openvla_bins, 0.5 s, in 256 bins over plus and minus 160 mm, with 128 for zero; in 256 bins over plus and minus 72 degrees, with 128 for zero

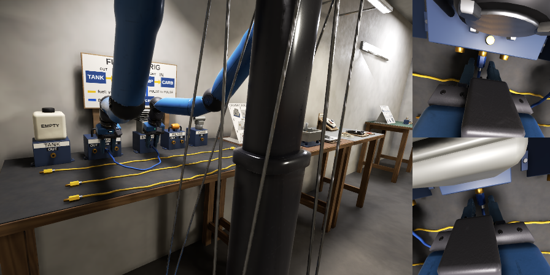R -285 38 1148, -24 86 44, 80 -8 60, 32. L -455 55 1019, -24 86 44, 80 -8 59, 32. Base. Camera 1206, 6 -98 -21

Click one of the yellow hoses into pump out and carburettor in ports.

169 98 109 127 135 130 97 140 108 106 128 127 128 86 128 128 128
